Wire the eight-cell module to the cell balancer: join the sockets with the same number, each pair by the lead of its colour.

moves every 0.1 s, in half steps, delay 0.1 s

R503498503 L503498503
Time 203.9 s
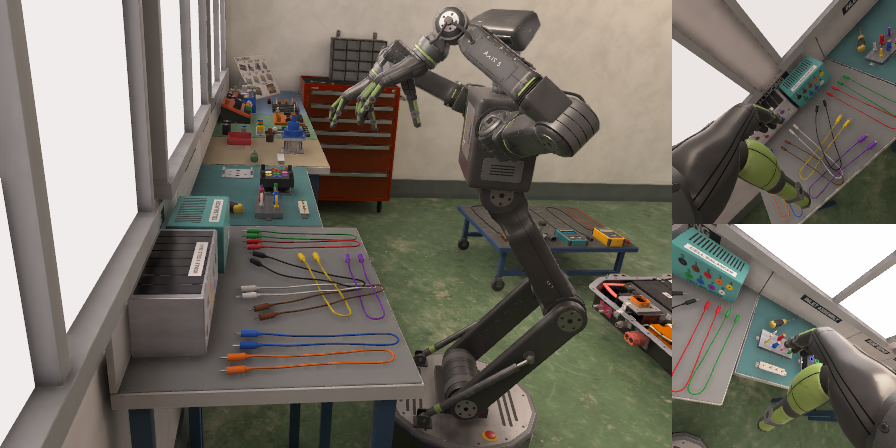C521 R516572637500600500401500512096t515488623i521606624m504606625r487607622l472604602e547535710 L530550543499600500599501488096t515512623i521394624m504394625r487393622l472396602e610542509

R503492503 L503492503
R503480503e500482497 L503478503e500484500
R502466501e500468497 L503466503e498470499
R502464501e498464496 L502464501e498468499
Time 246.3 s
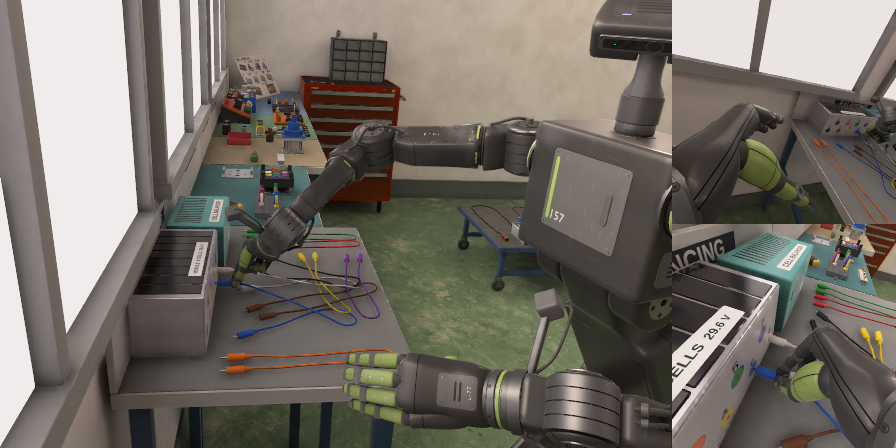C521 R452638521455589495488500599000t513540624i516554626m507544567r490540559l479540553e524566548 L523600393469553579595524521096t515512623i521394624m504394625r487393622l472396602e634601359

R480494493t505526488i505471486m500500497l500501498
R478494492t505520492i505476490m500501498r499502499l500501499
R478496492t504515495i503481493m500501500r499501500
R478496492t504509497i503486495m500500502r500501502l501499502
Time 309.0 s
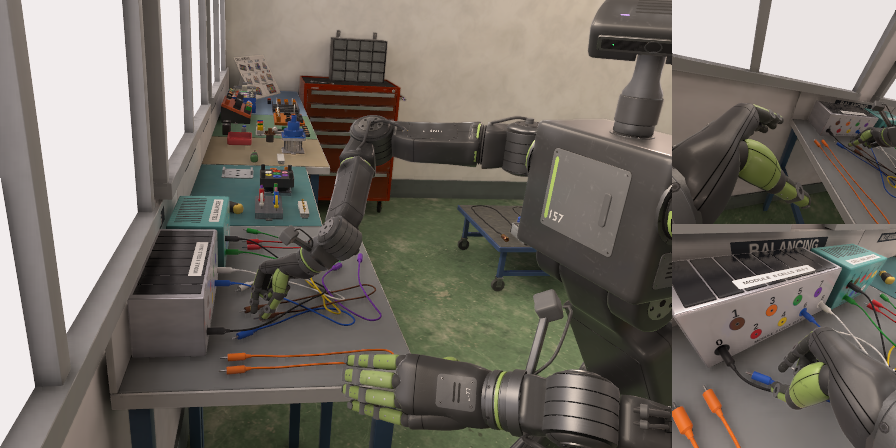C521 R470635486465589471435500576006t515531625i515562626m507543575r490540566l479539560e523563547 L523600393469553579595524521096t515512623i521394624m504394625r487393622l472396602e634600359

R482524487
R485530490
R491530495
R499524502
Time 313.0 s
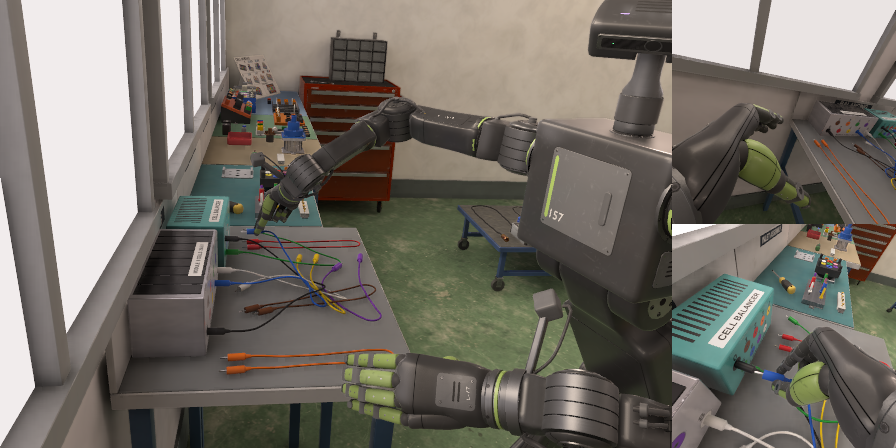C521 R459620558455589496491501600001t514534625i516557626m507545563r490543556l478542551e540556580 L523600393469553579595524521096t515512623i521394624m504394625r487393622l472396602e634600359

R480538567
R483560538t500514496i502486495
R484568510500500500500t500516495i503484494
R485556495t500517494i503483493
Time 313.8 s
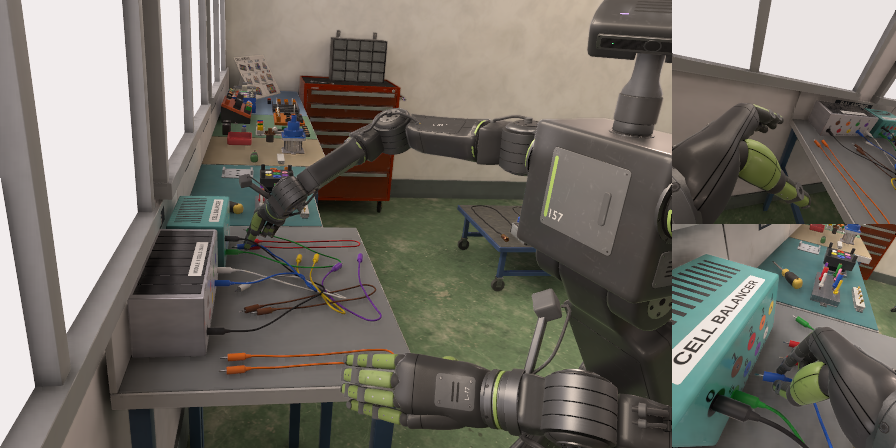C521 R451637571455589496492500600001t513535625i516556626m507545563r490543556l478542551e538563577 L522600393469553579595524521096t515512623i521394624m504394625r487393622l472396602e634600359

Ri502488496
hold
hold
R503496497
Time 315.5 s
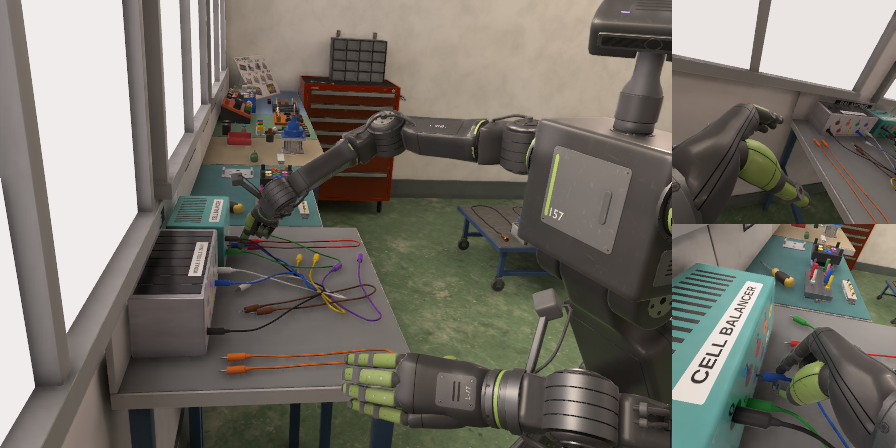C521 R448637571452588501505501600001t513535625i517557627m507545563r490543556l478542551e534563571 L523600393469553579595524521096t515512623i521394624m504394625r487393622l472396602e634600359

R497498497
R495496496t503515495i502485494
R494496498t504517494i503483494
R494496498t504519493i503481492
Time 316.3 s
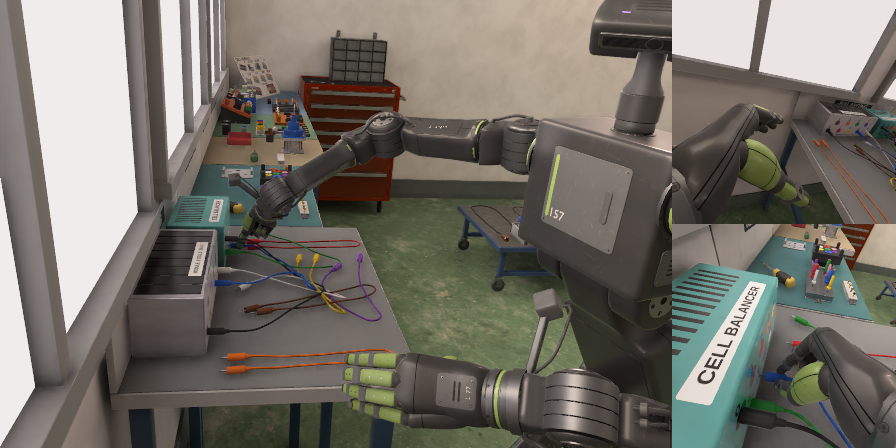C521 R447637571452588502505501600000t512537624i516557626m507545563r490543556l478542551e533564569 L523600393469553579595524521096t515512623i521394624m504394625r487393622l472396602e634600359

Ri505474488
hold
hold
R495496496
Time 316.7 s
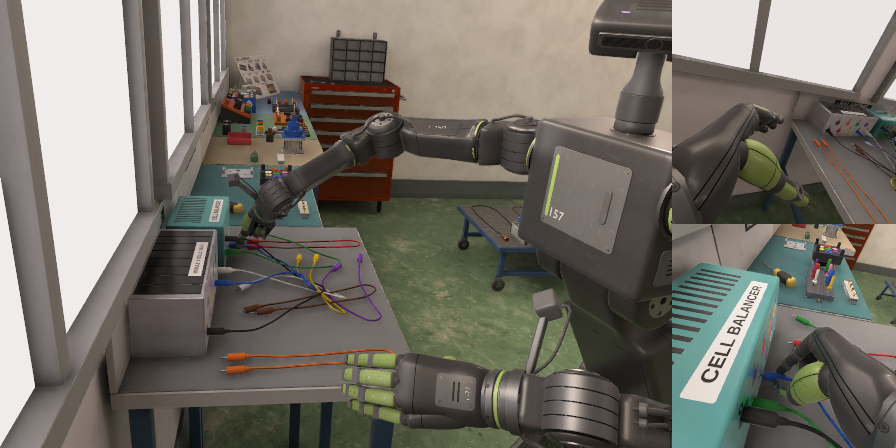C521 R446637570452588501505501600000t512536624i516557626m507545563r490543556l478542551e533564569 L523600393469553579595524521096t515512623i521394624m504394625r487393622l472396602e634600359

R491496495
R492496493
hold
hold
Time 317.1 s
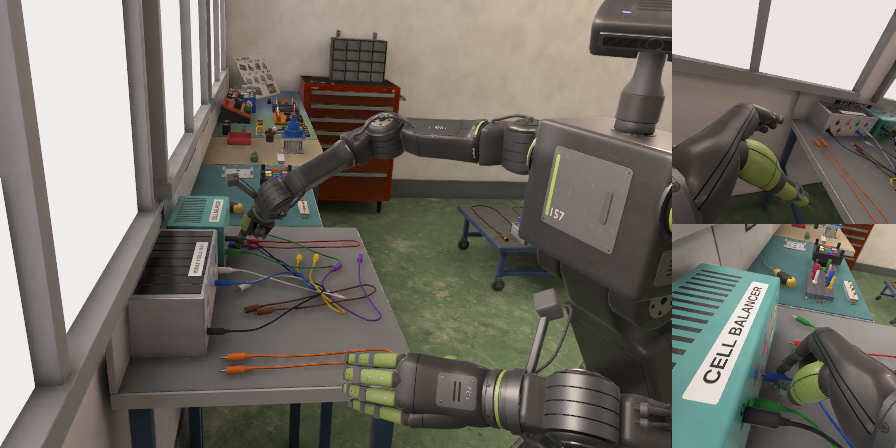C521 R446637570452588502505501600000t512537624i516557626m507545563r490543556l478542551e532564568 L523600393469553579595524521096t515512623i521394624m504394625r487393622l472396602e634600359

R500496497t504512496i502487495
R505496497500496500500t500499500i500499500
R511500499500490500500t500498500i500502500
R516504503501484498500t499496500i500503500
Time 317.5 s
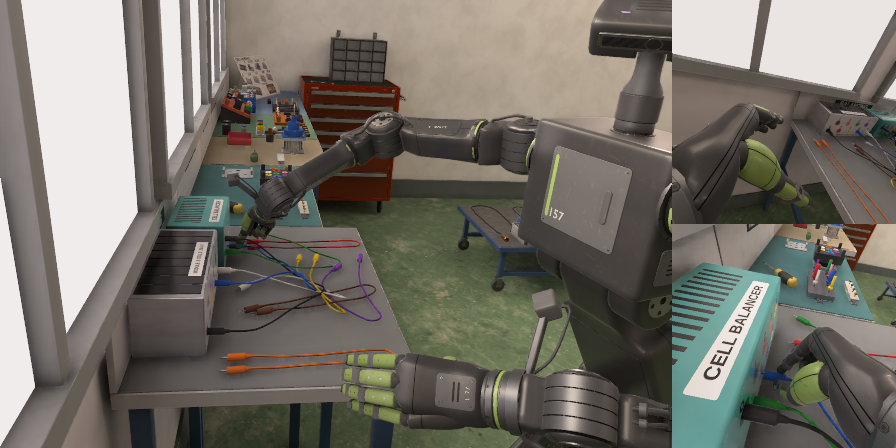C521 R446637570453588501503501600001t513535625i516559627m507545563r490543556l478542551e533564569 L522600393469553579595524521096t515512623i521394624m504394625r487393622l472396602e634600359

R519506506501480498500t500494500i499506499m500500502r500499502l500499501
R520504507501480498500t501495500i499505499m500499505r500496504l501498505
R513502503500486497500t502498500i499503499m500499504r500499505l500499503
Rt502501500i500499500m499499507r500499503l501499505
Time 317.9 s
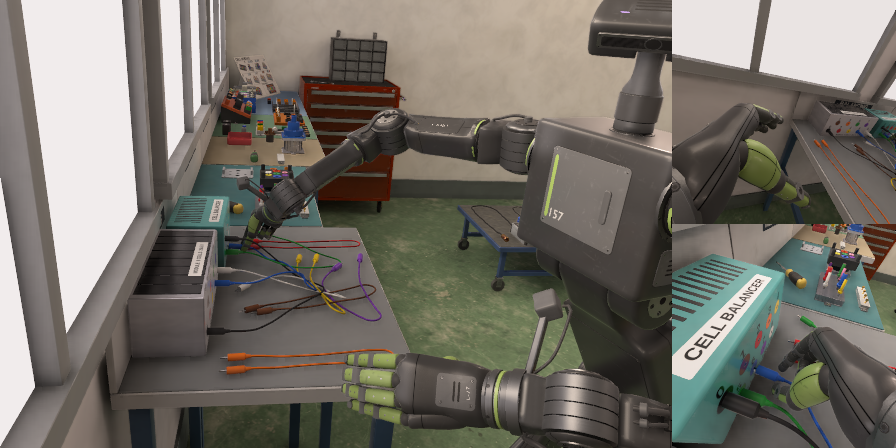C521 R450638571454589495489500599009t513529625i515564626m507544566r490541559l478540554e537563575 L523600393469553579595524521096t515512623i521394624m504394625r487393622l472396602e634600359

R501498498500500500500r500501504l500499504
Rm500500505
Rt501501500r500501503l500499503
Rm500500502r500500502
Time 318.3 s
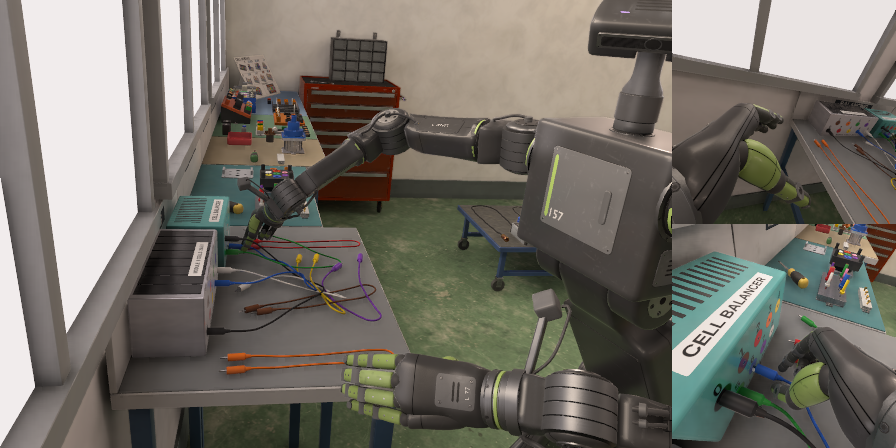C521 R450639571454589495489500599007t514531625i515562626m507543573r490542564l478539559e537563575 L522600393469553579595524521096t515512623i521394624m504394625r487393622l472396602e634600359

Rt501506500i501493500r500499503l501500501
R503498497
Rt500505500i501493500r500499501
Rt500505500i501493499
Rt500505498i501493497
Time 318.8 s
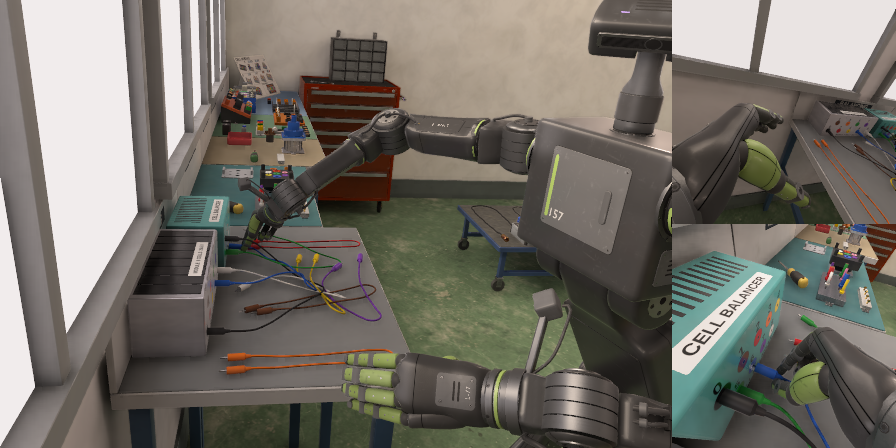C521 R450639570454589495489500599000t515536625i516557626m506543574r490541566l479539560e537563575 L523600393469553579595524521096t515512623i521394624m504394625r487393622l472396602e634600359

Rt501512496i502487495m500500497r500500497l500500498
Rt502516494i503483493
Rt501517494i503483493m500500497r500500497l501500497
R501496498m500500497r500500497
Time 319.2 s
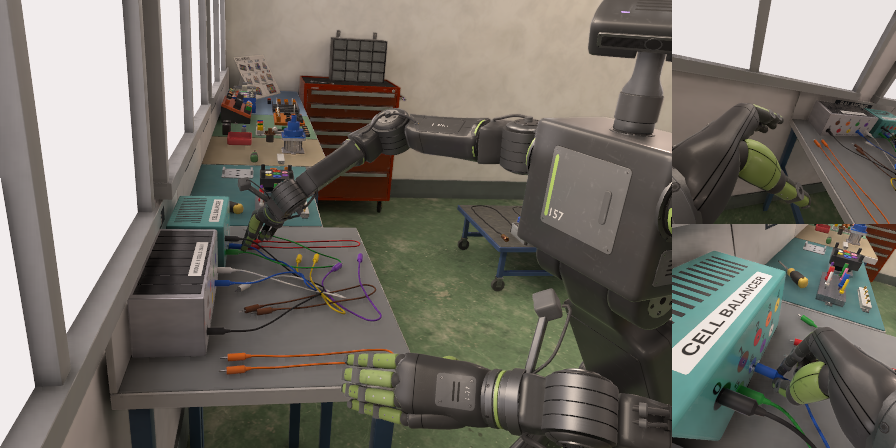C521 R450639571454589495489500599000t515537624i516554626m506543572r490540564l479539558e537563575 L522600393469553579595524521096t515512623i521394624m504394625r487393622l472396602e634600359

R497494497t501513496i502486495m500500497r500500497l501501497
R495492496m500500497r500500497
R492492493t502514495i503484494m500500497r500500497l500500498
R491494492t502517493i503481492m500500497l500500498
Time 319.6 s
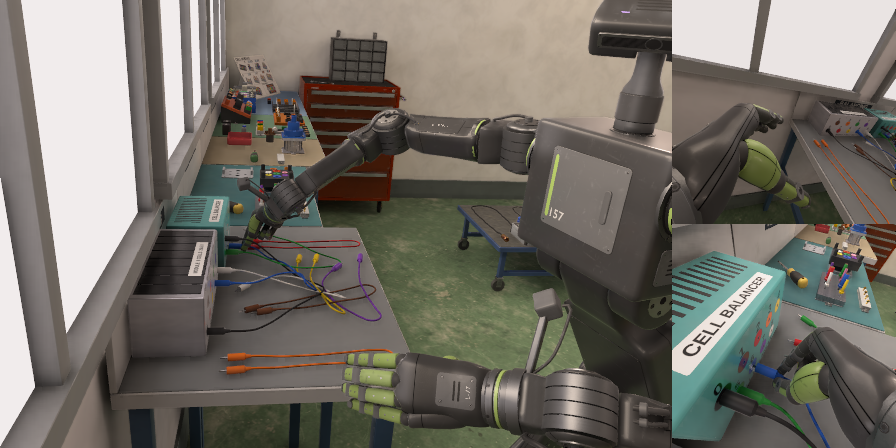C521 R450638571455589495489500599000t515538624i516555626m506543568r490540561l479540555e537563575 L523600393469553579595524521096t515512623i521394624m504394625r487393622l472396602e634600359

Rt503520492i504478490m500500497r500501497l500500498
Rt502522491i501475488m500500497l500501498
Rt502525489i497475487m500501498
Rt505527488i503472486r500501499l500501499
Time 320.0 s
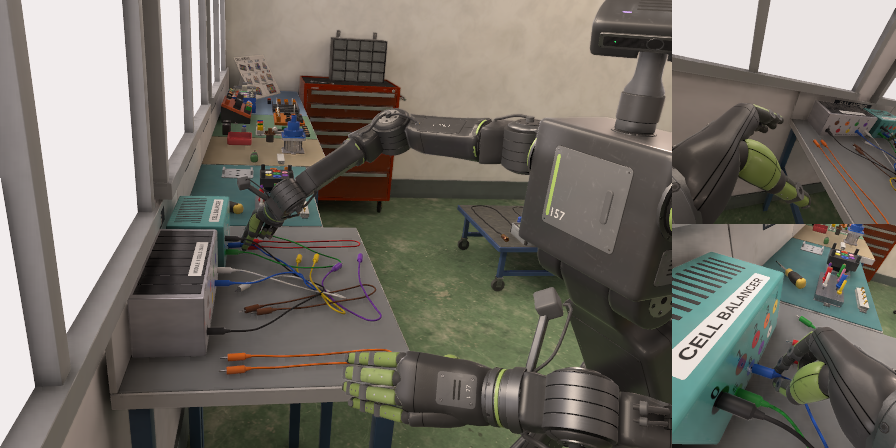C521 R450638571455589496490500599000t513539624i519553626m506543564r490541558l479540552e536563574 L523600393469553579595524521096t515512623i521394624m504394625r487393622l472396602e634600359

R494494492m500501499l500501499
Rm500501499r499501499
R492494491r499501499
R491494489
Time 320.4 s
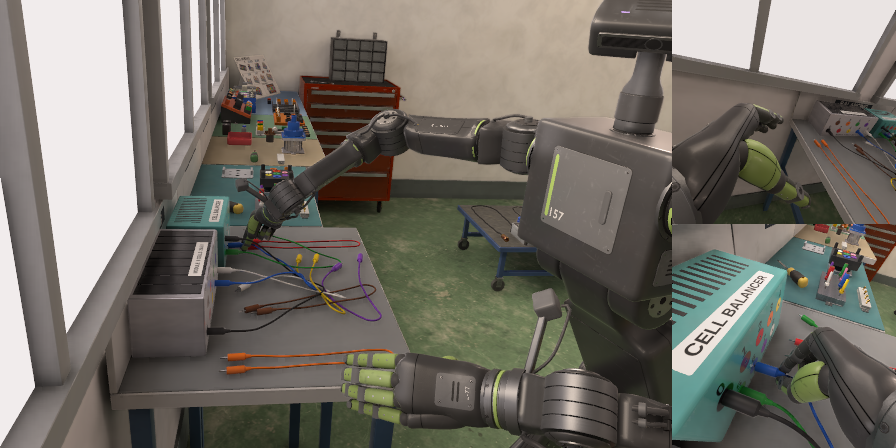C521 R449639570455589495490500599000t512543622i517551625m506545563r490542557l478541551e536563574 L522600393469553579595524521096t515512623i521394624m504394625r487393622l472396602e634600359

R489492488
R488490487
R485490487
R483488486
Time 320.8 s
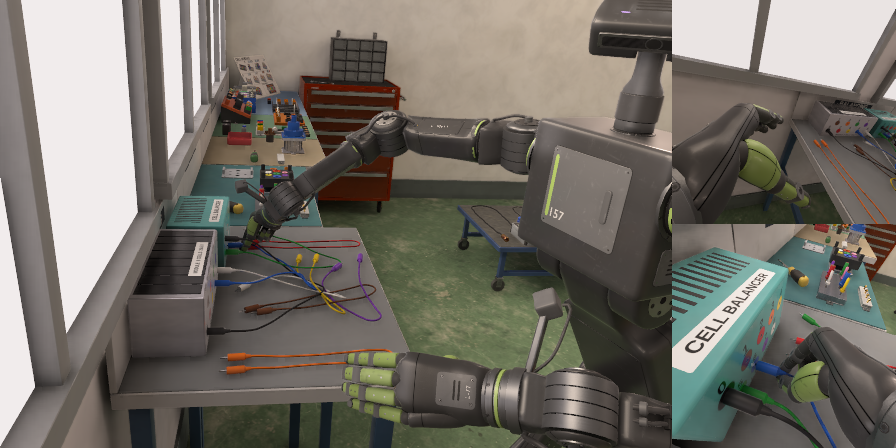C521 R449640570455589496490500599000t512546622i517550625m506545563r490542556l478542551e535564573 L523600393469553579595524521096t515512623i521394624m504394625r487393622l472396602e634600359

Rr500501500
hold
hold
R496490489t507517492i505477488m500500501
R506488490t506505498i502490495m500500502r500498504l501498502
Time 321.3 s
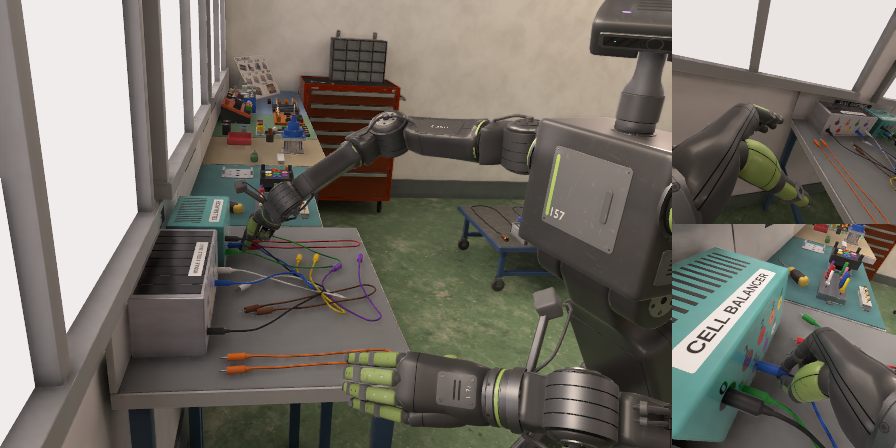C521 R449640570455589496490500600000t510546621i517551625m506545563r490543556l478542551e535564572 L523600393469553579595524521096t515512623i521394624m504394625r487393622l472396602e634600359

R507486498t505491502i500505499m500499506r500496506l500499504
R503484505t505486503i499510500m500499510r500498505l500498505
R503484505t504486503i499510501m500499508r500500503l500499504
R503490505500500503500t501492502i499508501r500500502l500500502
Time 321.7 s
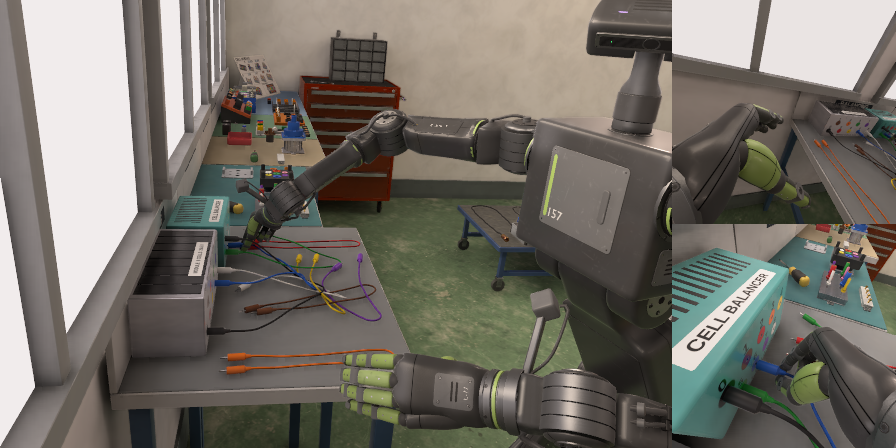C521 R449639570455589495489500599000t514539623i516557625m506544569r490540561l478540555e536563575 L522600393469553579595524521096t515512623i521394624m504394625r487393622l472396602e634600359

R503498503i499504500m500500502r500500502l501500502
Ri499500500r500500502
Ri500499500r500500502l501500502
Rr500500502l500500502
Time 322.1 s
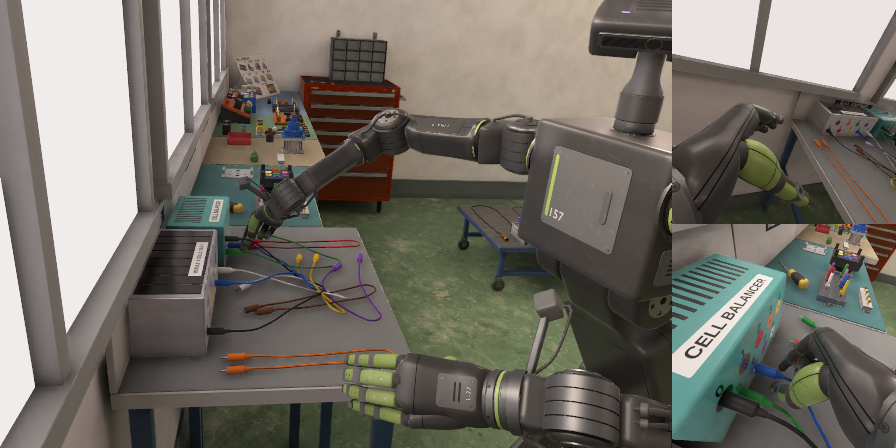C521 R449638571454589495489500599008t515531625i515564625m506544574r490540564l479539558e537563575 L523600393469553579595524521096t515512623i521394624m504394625r487393622l472396602e634600359

R504496501i500499500
hold
hold
hold
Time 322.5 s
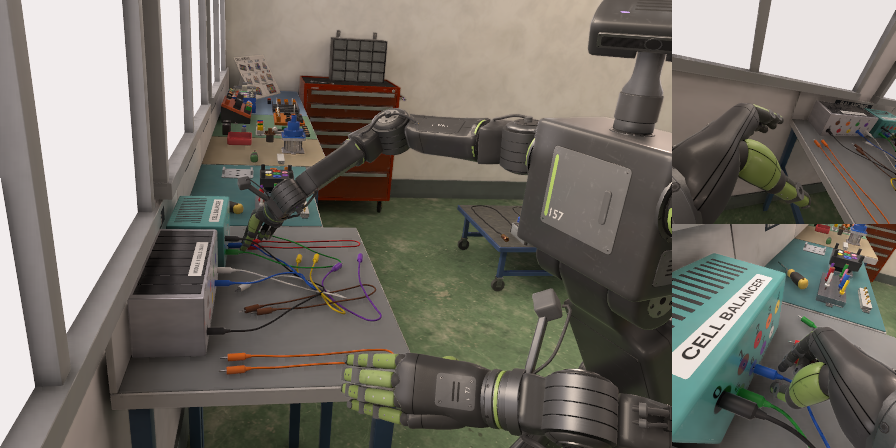C521 R449638571454589495489500599007t515531625i515562626m506544574r490540566l478539560e537563576 L522600393469553579595524521096t515512623i521394624m504394625r487393622l472396602e634600359

R501494498t500507500i501494500
R501490496
Rt500507500i501494500
Rt500507499i501494500
Rt501506498i501494498
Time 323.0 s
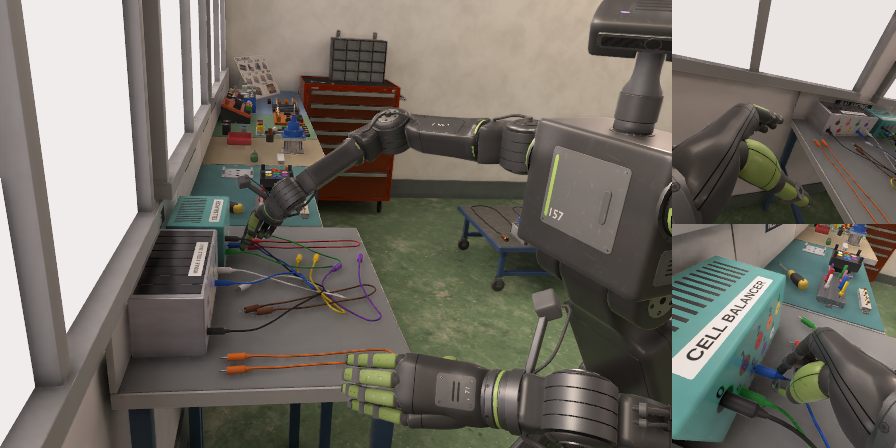C521 R449637571454589495489500599000t515536625i516557626m506544574r490540566l478539560e537562576 L522600393469553579595524521096t515512623i521394624m504394625r487393622l472396602e634600359

Rt501513495i502487495m500500497r500500497l501500498
Rt502517493i503484492
Rt502518493i503483493m500500497r500500497l501500497
R500498497t501514495i502486495m500500497r500500497l501500497
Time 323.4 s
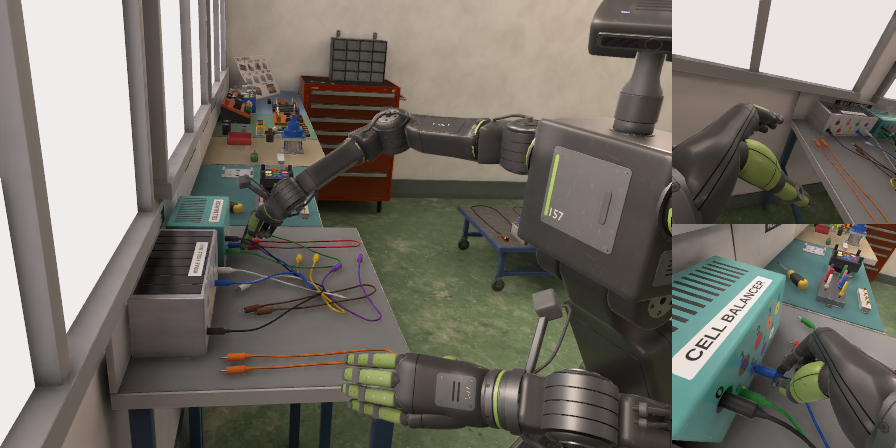C521 R449638571454589495489500599000t515539624i517556626m506544572r490540564l479539558e537562576 L523600393469553579595524521096t515512623i521394624m504394625r487393622l472396602e634600359

R495498496t501516494i502483494m500500497
R492498493t502519493i503480492m500500497r500500497l500500498
R491500492t503522491i504478490m500500497r500500497l500500498
R492500491t504524489i505475488m500500497l500500498
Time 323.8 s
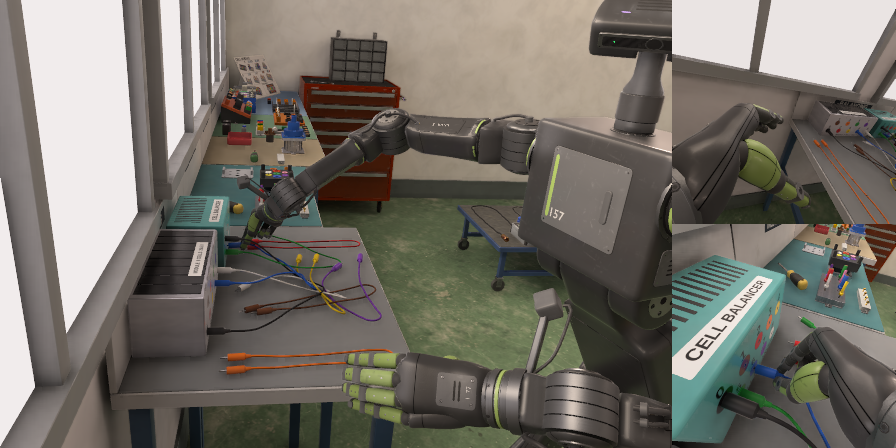C521 R449638571454589495489500599000t514539624i516556626m506544568r490540561l479539555e537563575 L523600393469553579595524521096t515512623i521394624m504394625r487393622l472396602e634600359

Rt504527488i506473486m500500497r500501497l500501498
Rt504528487i506472485m500500497l500501498
R492496493
Rm500501498r500501499l500501499
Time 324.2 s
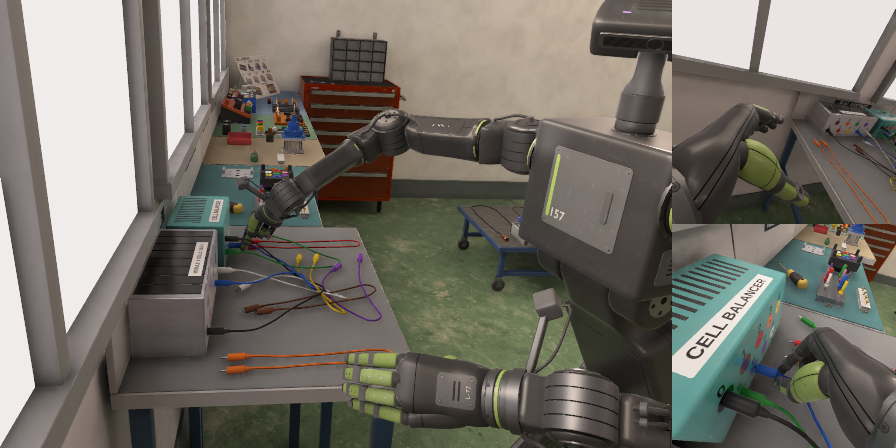C521 R449638570454589496490500599000t514540624i516556626m507544565r490541557l479540552e536563574 L523600393469553579595524521096t515512623i521394624m504394625r487393622l472396602e634600359

R491496492
R489494488499498502500
R488492487i505475487r499502499l500501499
R486486488
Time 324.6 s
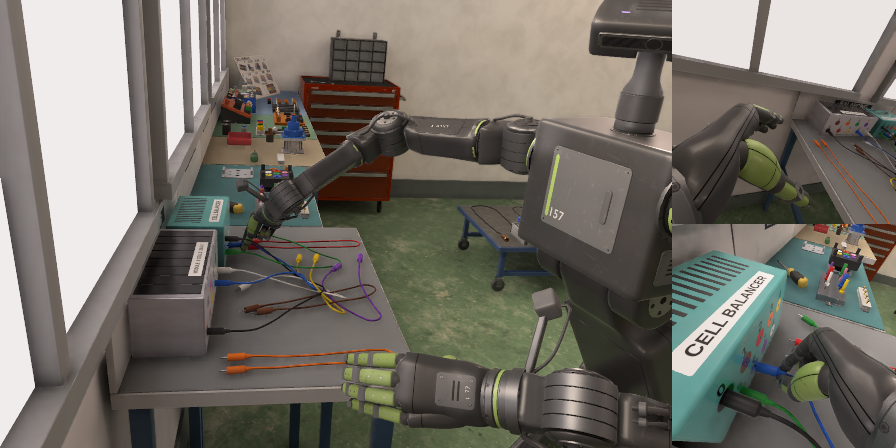C521 R449639570455589496490500599000t513546622i517553624m507545563r490541557l478541551e536564574 L522600393469553579595524521096t515512623i521394624m504394625r487393622l472396602e634600359

R486486488
R484486489
hold
hold
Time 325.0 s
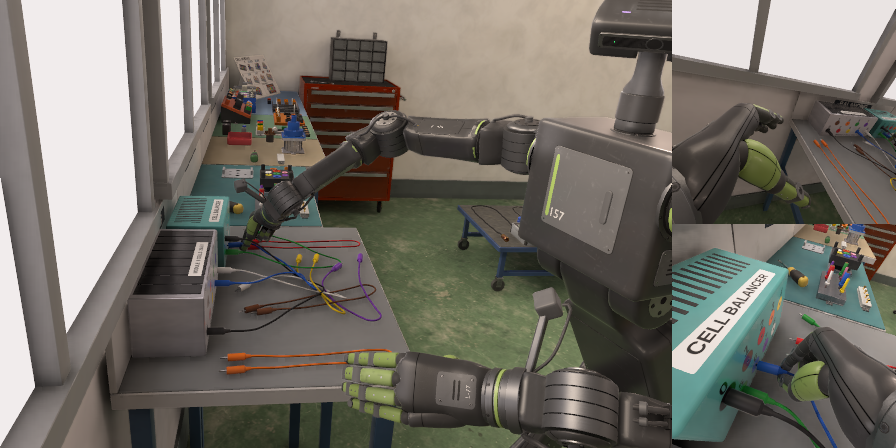C521 R449640570455589496490500600000t512547621i517553624m507545563r490543556l478542551e535564573 L523600393469553579595524521096t515512623i521394624m504394625r487393622l472396602e634600359

hold
R496486489t507517492i505477489m500500501r500500501l500499501
R505486491t506504498i502489495m500500503r500500503l501498503
R506488500t505490502i500503500m500497507r500498507l501498506
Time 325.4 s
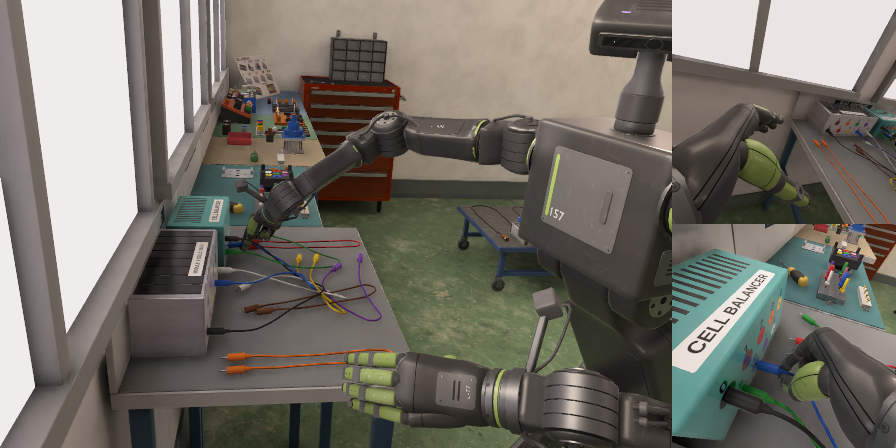C521 R449640570455589495490500599000t512547621i516554625m507545563r490543556l478542551e536564573 L522600393469553579595524521096t515512623i521394624m504394625r487393622l472396602e634600359

R505488507t503485503i499508501m500499509r500498508
Rt502485503i498509501l500499503
Rt500492501i499507500m500501505r500499503l500500502
Ri500503500r500500502
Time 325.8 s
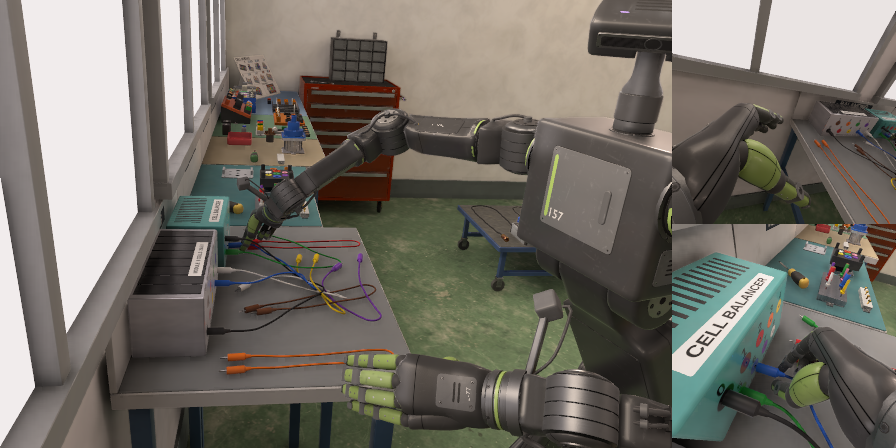C521 R449638570454589495489500599005t515532624i515561625m507544573r490541564l478539557e537563575 L523600393469553579595524521096t515512623i521394624m504394625r487393622l472396602e634600359

Ri500501500l501500502
Ri500499500r500500501
hold
R503494500t500504500i500495500l500500501
R503488503
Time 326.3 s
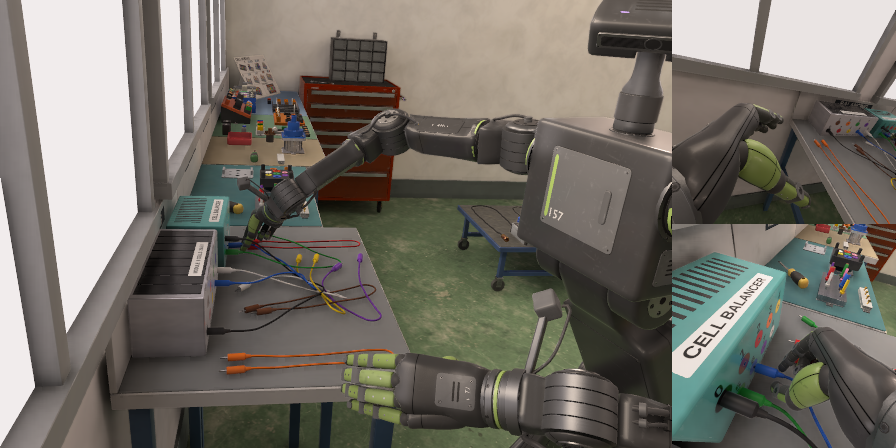C521 R449639571454589495489500599007t515531624i515563625m507544575r490540566l479539559e537563575 L522600393469553579595524521096t515512623i521394624m504394625r487393622l472396602e634600359

R503488503t500504500i501495500
Rt500504500i501495500
R503496500i501495500
R503496500501500498500t500504500i500495500
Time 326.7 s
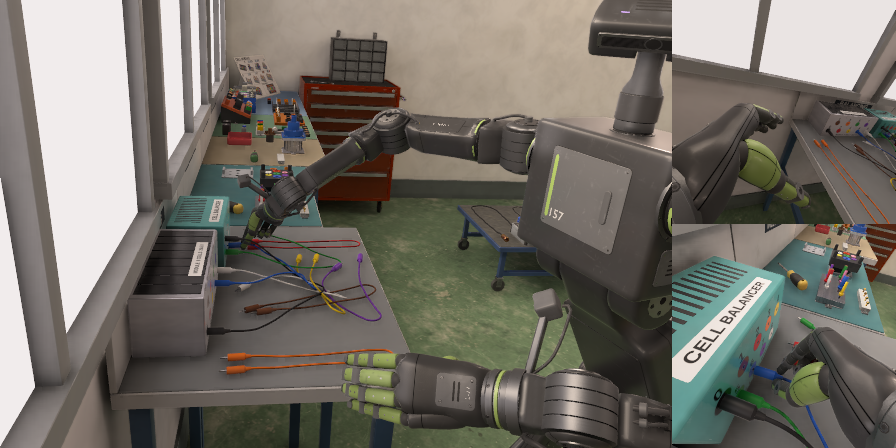C521 R449637571454589495489500599000t515536624i516557626m507544575r490540566l478539559e538562576 L523600393469553579595524521096t515512623i521394624m504394625r487393622l472396602e634600359

Rt500504499i500495499
R503498500t501512496i502489495m500500497r500500497l501500498
R501500498t502519492i503482491
R497500497t502523491i504478490m500500497r500500497l501500497
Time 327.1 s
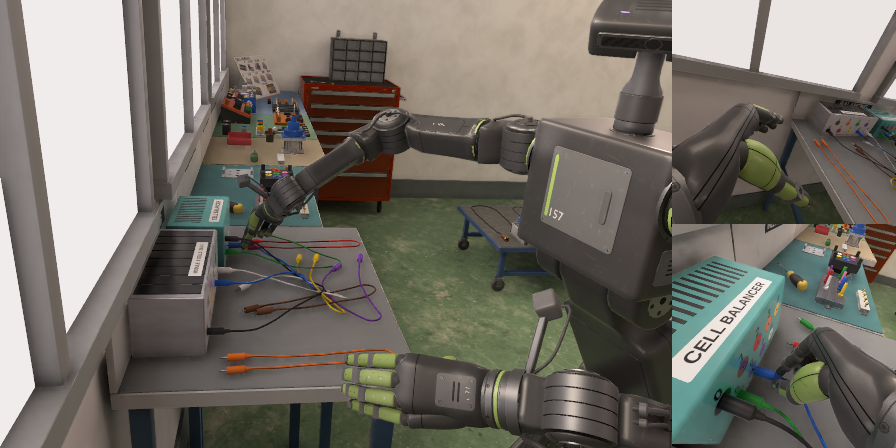C521 R450637571455589495489500599000t515537624i516554626m507544574r490540566l478539559e537562576 L522600393469553579595524521096t515512623i521394624m504394625r487393622l472396602e634600359

R495500493m500500497r500500497
R492500491t503523491i505476490m500500497l501500498
R492500491499498502500t504525489i505474487m500500497r500500497l501500498
R492498491t504527487i506471485m500500497r500500497l500500498
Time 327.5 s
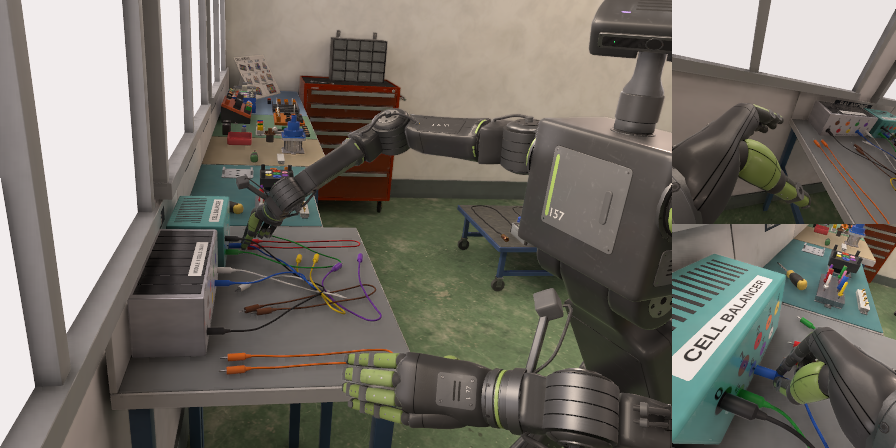C521 R449638571455589496489499599000t514539624i516555626m507544570r490540562l479539556e537563575 L523600393469553579595524521096t515512623i521394624m504394625r487393622l472396602e634600359

Rm500500497l500500498
Rm500500497r500501497l500500498
Rm500500497l500501498
R492492491
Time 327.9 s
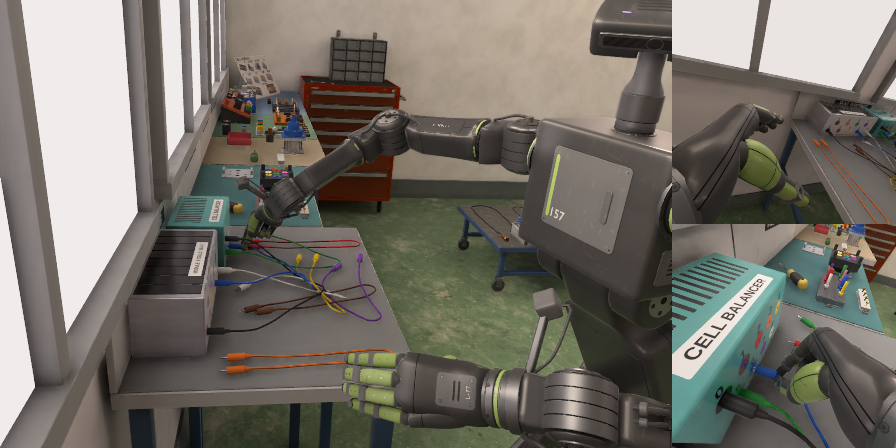C521 R449638571455589496489500599000t514540624i516554626m507544566r490540559l479540553e536563574 L523600393469553579595524521096t515512623i521394624m504394625r487393622l472396602e634600359

R491490489m500501498r500501498l500501499
R489488488
R486490485
R483492486t504525489i505472486m500500499r499502499l500501499
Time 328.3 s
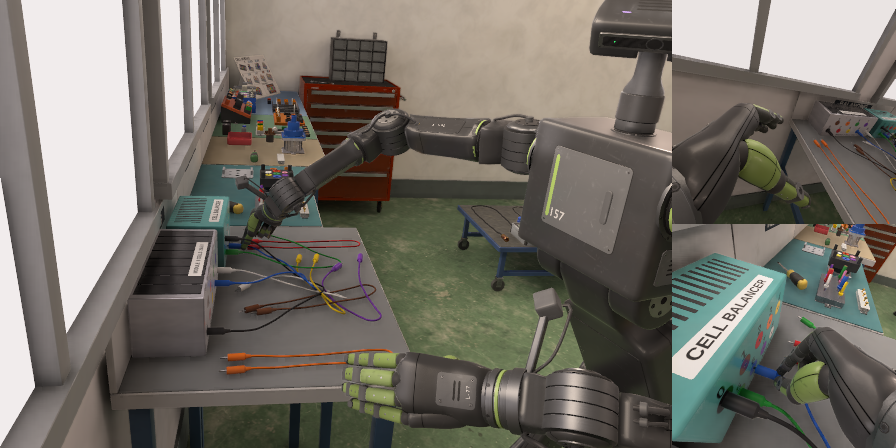C521 R449638571455589496489500599000t514540624i516555626m507545563r490541557l478541552e536563574 L523600393469553579595524521096t515512623i521394624m504394625r487393622l472396602e634600359

R483494486t503519492i504477490l500501500
R483494486t503514495i503483493m500499501r500501501
Rt502508498i502488496m500499503r500499502l501499502
Rt502506499i502490497m500499504r500499504l501499503
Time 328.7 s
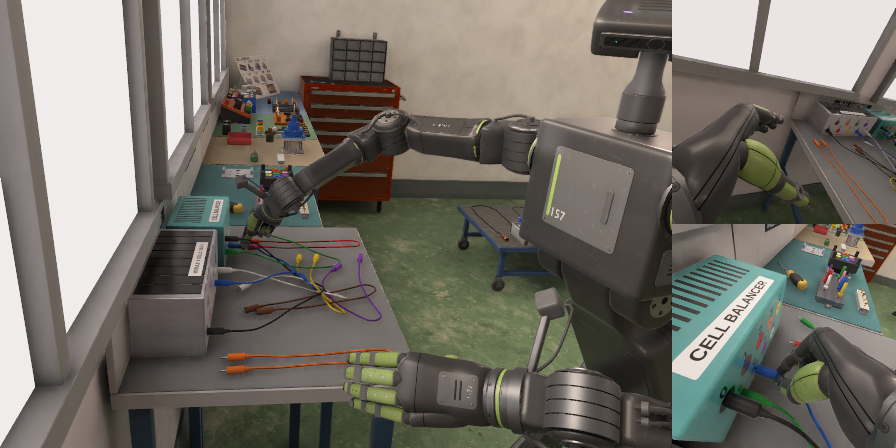C521 R449637570456590496490499599000t514540624i516556626m507545563r490543556l478542551e536563574 L523600393469553579595524521096t515512623i521394624m504394625r487393622l472396602e634600359

Rm500499504r500499504l501499503
Rm500500503r500499503l500499503
R494496492t502505498i502490497
R503496500t502500499i501496498m500500504r500500502l500499502
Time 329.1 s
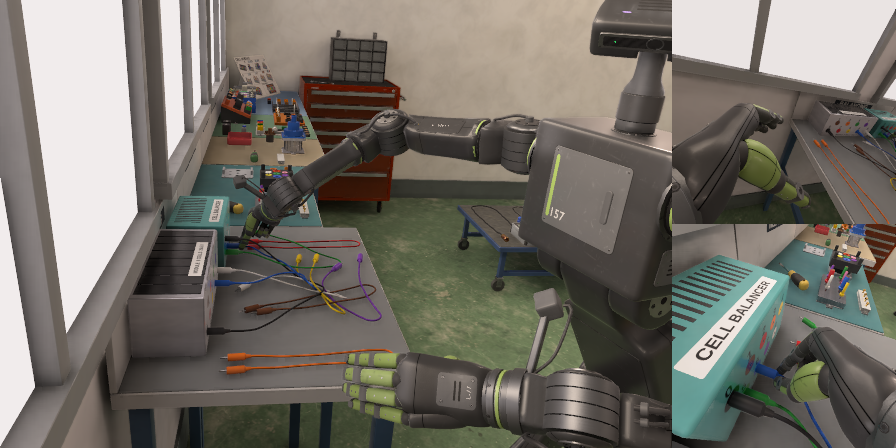C521 R448637570455589496489500599000t514540624i516557627m507544568r490541561l479540555e536563573 L523600393469553579595524521096t515512623i521394624m504394625r487393622l472396602e634600359

R507486501t501494500i500503499m499500505r500500503l501499503
R509468502t500492500i499505499m499500505
R514440496500496500500i499506499m500500502r500500502
R523414485500494500500i499504500m500500501r500500502l500500502
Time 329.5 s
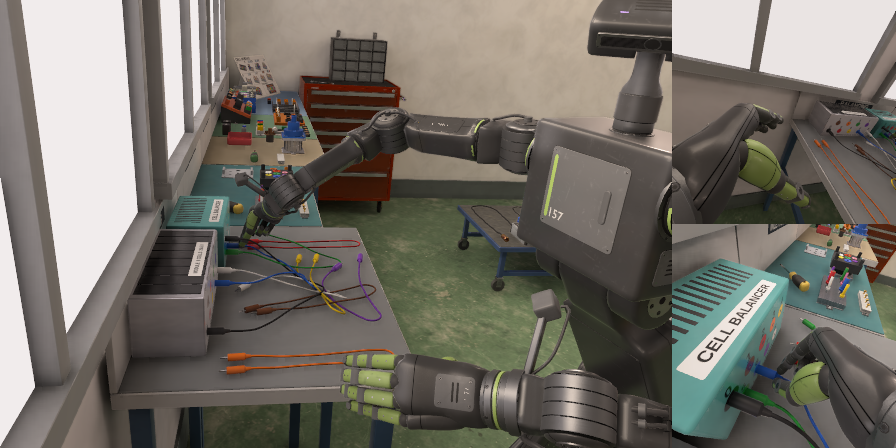C521 R449635570455589495488500599001t515535624i516559625m506544573r490541564l479539558e537562576 L522600393469553579595524521096t515512623i521394624m504394625r487393622l472396602e634600359

R533418462500492500500i500502500l500500501
R539448430500490500500r500499501e506478508 Le496500499
R542476407500490500500r500499501e492484491
R543490397500490500500
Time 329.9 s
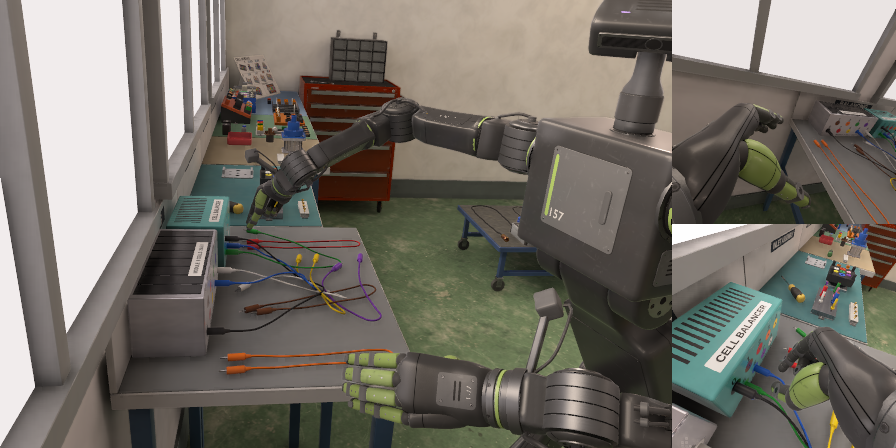C521 R455620562455589492482500598006t515532624i516562625m506544574r490541565l479539559e542556581 L523600393469553579595524521096t515512623i521394624m504394625r487393622l472396602e634600359

R543496397500490500500
R545498399500490500500
R546500400498490499500
R545498399498488499500
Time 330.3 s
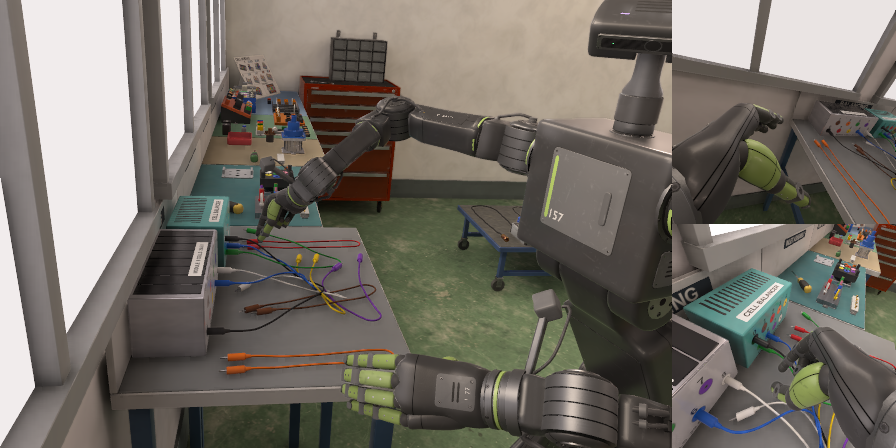C521 R464619540455589489475500597006t515531624i516562625m506544574r490540566l479539559e538555577 L522600393469553579595524521096t515512623i521394624m504394625r487393622l472396602e634600359

R543500400501488498500
R543500400501490498500e464494443
R538512409498492499500
R531528427498492499500
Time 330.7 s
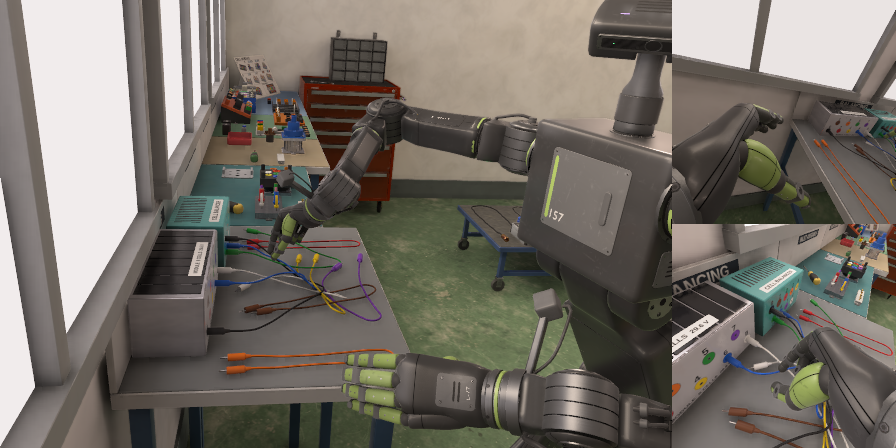C521 R474619518457589486468500595007t515531624i516562625m506544574r490540566l479539559e531555567 L523600393469553579595524521096t515512623i521394624m504394625r487393622l472396602e634600359

R520544452500494500500
R507554477
R500554494
R499546502
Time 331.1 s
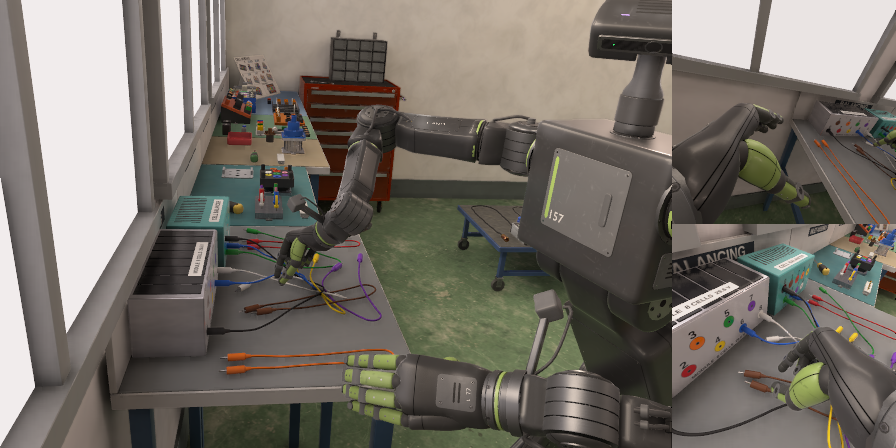C521 R478628506458589484464499593007t515531624i516562625m506544574r490540566l479539559e526559557 L523600393469553579595524521096t515512623i521394624m504394625r487393622l472396602e634600359

R500530503498498499500
R502512501
hold
hold
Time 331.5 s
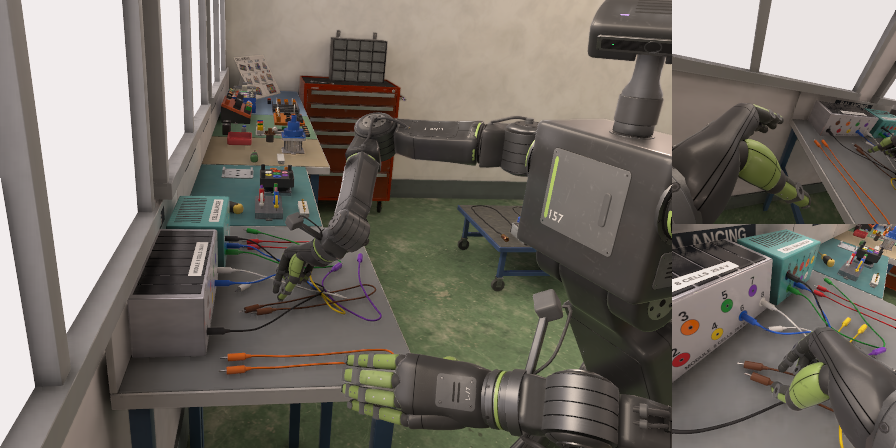C521 R477635506459589483463500593007t515531624i516562625m506544574r490540566l479539559e526563556 L523600393469553579595524521096t515512623i521394624m504394625r487393622l472396602e634600359

hold
hold
R500498500
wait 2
R502498501
hold
R499498502
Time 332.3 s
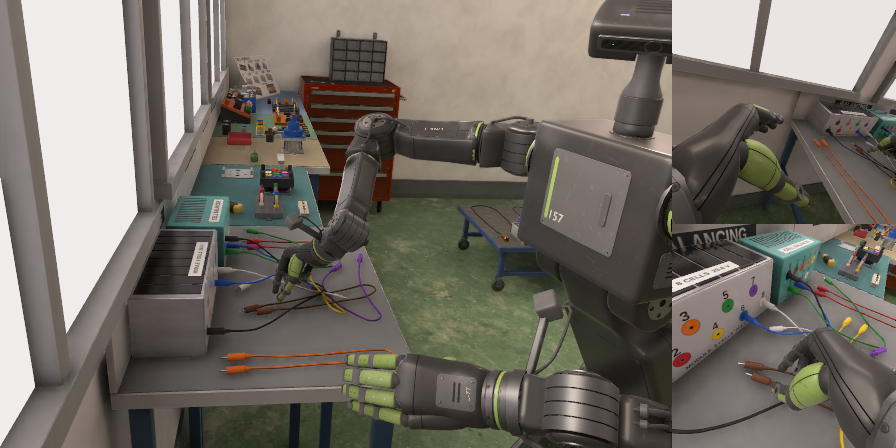C521 R477635506459589483463500593007t515531624i516562625m506544574r490540566l479539559e526563556 L523600393469553579595524521096t515512623i521394624m504394625r487393622l472396602e634600359

R491504498500500503500
R484512494
R481524494
R483530496
